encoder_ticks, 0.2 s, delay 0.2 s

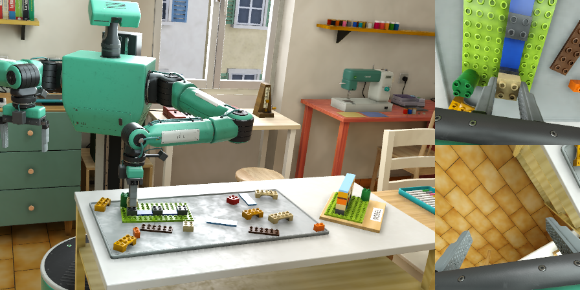R joints 102 25 -91 86 -80 94 -119, 633 -87 1000, 0 1 -100, 0 100 1, 110. L joints 82 47 -86 104 84 -89 -15, 581 233 843, 1 0 -100, 95 32 1, 31. Torso joints 540. Base. Camera 2073 569 1514, -95 -6 -29, -9 99 9
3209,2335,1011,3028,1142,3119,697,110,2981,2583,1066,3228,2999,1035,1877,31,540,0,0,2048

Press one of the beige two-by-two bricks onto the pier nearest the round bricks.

3209,2335,1011,3027,1142,3119,696,110,2972,2582,1063,3225,2992,1042,1876,0,540,0,0,2048
